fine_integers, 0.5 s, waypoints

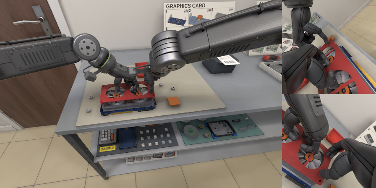R 472 -89 85, 0 0 -100, 100 2 0, 38, tips 13 14 105, 20 64 106, 5 65 105, -8 34 55, -18 33 50. L 473 -11 66, -1 -5 -100, -2 100 -5, 8, tips 14 -22 90, 15 -49 92, 5 -37 56, -8 -34 50, -18 -34 45. Base. Camera 134 -11 385, 70 -10 -71, -14 -99 0
47202,-8929,8463,-22033,-22390,10,3783,1304,1404,10452,1994,6434,10571,532,6459,10509,-803,3367,5533,-1799,3312,4964,47251,-1088,6611,235,-31336,755,781,1416,-2234,9041,1535,-4889,9217,537,-3662,5628,-787,-3401,4992,-1786,-3379,4514,0,0,0

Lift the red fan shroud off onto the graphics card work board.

47194,-10292,11810,-22029,-22387,6,3785,1222,1394,10455,1995,6424,10574,532,6469,10513,-809,3368,5457,-1787,3312,4952,47254,-1120,8274,230,-31404,-1,442,1416,-2340,9000,1629,-4415,9010,538,-3667,5668,-888,-3485,5008,-1757,-3383,4497,16,0,0
